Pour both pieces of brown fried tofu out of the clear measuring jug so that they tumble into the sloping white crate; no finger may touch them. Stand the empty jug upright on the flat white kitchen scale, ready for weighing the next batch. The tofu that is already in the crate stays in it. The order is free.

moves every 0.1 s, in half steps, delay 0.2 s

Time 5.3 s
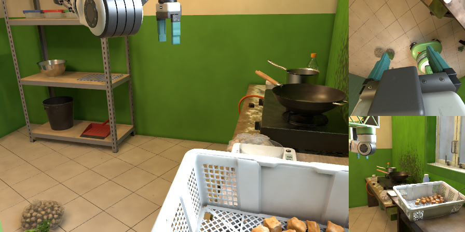C521 R494533532500600500547500411094e414487519

hold
Re501516504
Re507542512
Re511562517
Re517566517
Re518566516
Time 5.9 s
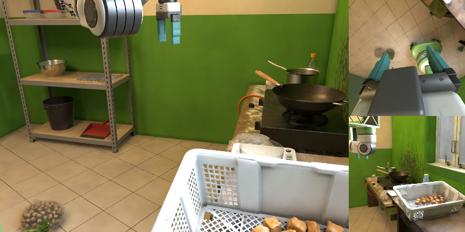C521 R494533532500600500547500412094e414491521

hold
R500500500500500500466e526558512
R508502485e519538510
R522508464500498500500
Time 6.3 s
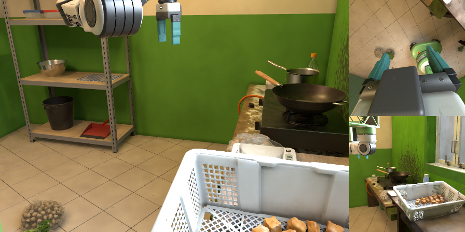C521 R494533532500600500547500412090e417503523

R533510436501494502500e524484514
R545518416500488500500e550518523
R551520405500482500500e572542531
R554522403500478500500e594546531
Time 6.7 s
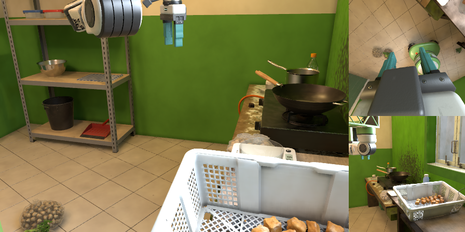C521 R500535522500600501549501413060e422507526

R554524403498478501500
R554524403497478500500
R552526403499476498500e603512518
R552526403499476498500e614512512
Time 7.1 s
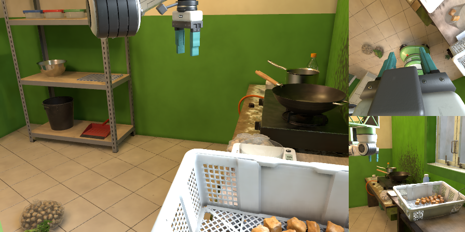C521 R511540502500600501562501422060e440514532

R554528403499478498500
R553528404500478500500
R553530404498476501500
R554532406497476500500e621484483
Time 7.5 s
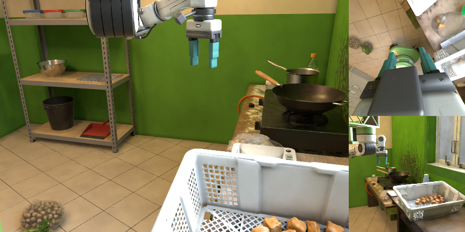C521 R522546481500600501574500433060e464516535

R553534407499478498500e617474475
R550534407500478500500e617452468
R550538407499476498500e613458458
R551542408499476498500e611488446
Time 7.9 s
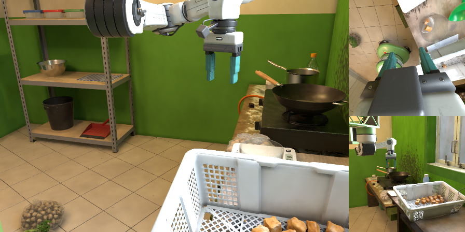C521 R533553461500600500584501446060e491512532

R551548411499478498500e605518439
R549552412499478498500e597526432
R548558416499480498500
R544564422499484498500
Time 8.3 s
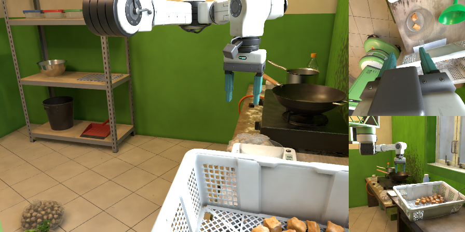C521 R544563441500600500592501461060e515509521

R537568435
R526570453500496500500
R515562472
R508548485e501540486
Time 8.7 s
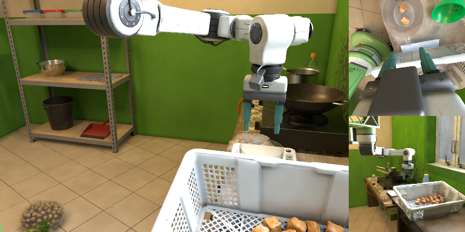C521 R553577426500600500595500470060e531517507

R503528495
R502512499
hold
hold
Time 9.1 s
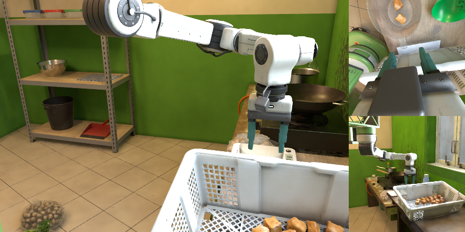C521 R554586423500600500596500470060e533525502

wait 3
R498498501
hold
hold
R500504500
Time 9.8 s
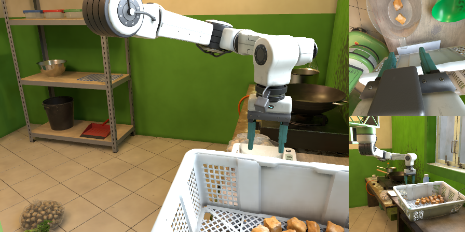C521 R554585423500600500596500470060e532525503

R494532502
R488566505500502500488
R485592504e480548501
R488598502e480550498
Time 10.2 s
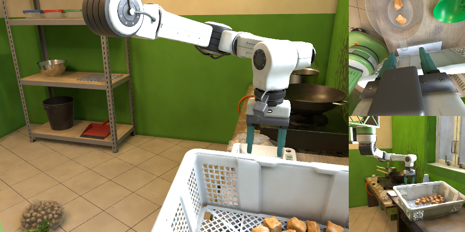C521 R553590424500600500595500470060e532527503

R493574501e486536496
R498540501500500500460
R500516500499500498460
R500506500500500500461
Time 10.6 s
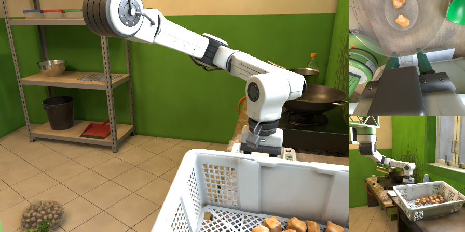C521 R552607424500600500595500469044e528537502

R500500500500500500500
hold
hold
R500482500
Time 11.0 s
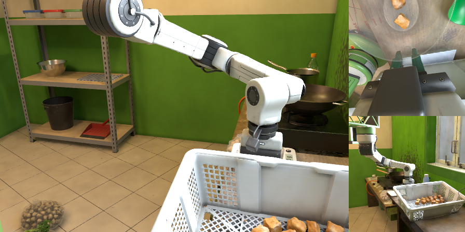C521 R552609424500600500595500469026e527538502

R498460501
R498428501e512462508
R497404500500502500500e518446509
R496392501502506499500e518440509
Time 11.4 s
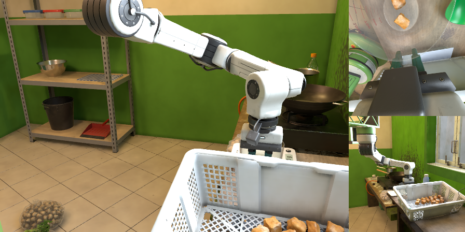C521 R551603424500600499595500470026e527536503

R494392502502510499500e515440506
R493392504501512502500e514440504
R493392504501512502500e512438505
R493394501500510500500e511438501
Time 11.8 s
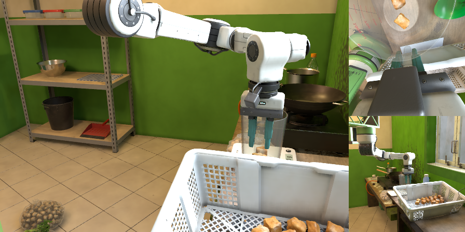C521 R551581425500600500594499465026e531525505

R493396501500510500500e510438497
R494412502e507448499
R497432503502504499500e506458495
R500462500e505474496
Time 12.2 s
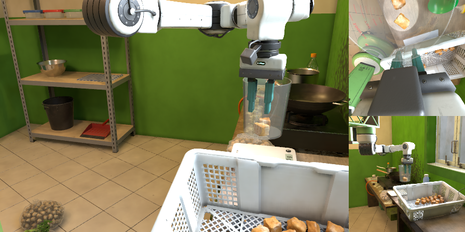C521 R549559425500600499591500458026e533512506

R500486500
hold
hold
R500498500
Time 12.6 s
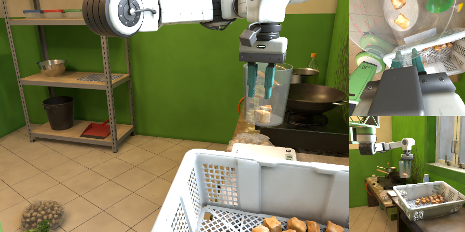C521 R549552425500600500590500457026e533506505

hold
R495494491497500503500
R487484472489500506500
R478474451481500508500
R469468435473500512500
R464464426469500516500
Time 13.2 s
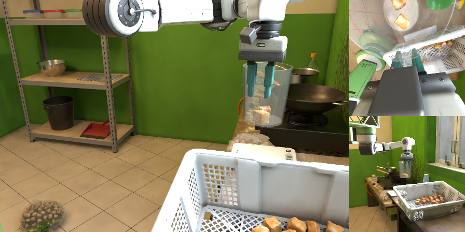C521 R547551423498600496590500457026e534507505

R465464423467500517500
R463466424466500515500
R464468426466500515500e511542478
R466468427466500515500e509544477
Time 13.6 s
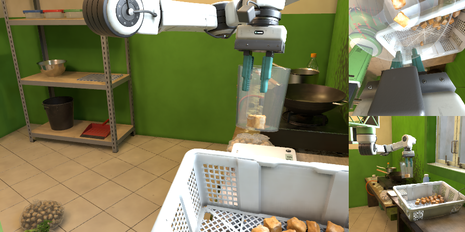C521 R540544408487596475590500457026e537513500

R467472429466500515500e506550476
R467476432466500515500e502556475
R465478433467500517500e501560473
R468480433467500517500e499564470
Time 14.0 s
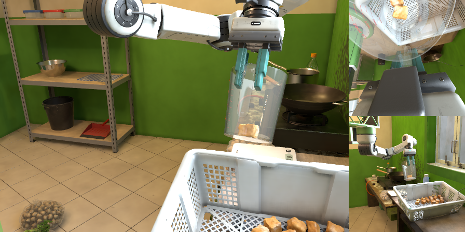C521 R533537392477584451590500457026e539523495

R469484435466500515500e493570467
R469490435466500515500e486576470
R468494436466500515500e479580465
R469498437466500515500e472584461
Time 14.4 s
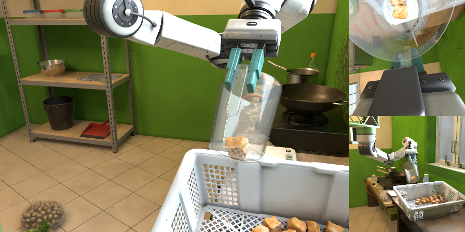C521 R526534378468566432590500457026e539537488

R470504439467500517500e464590460
R471510441466500518500e451592457
R471516441466500515500e439596455
R479516455466500515500e427594459
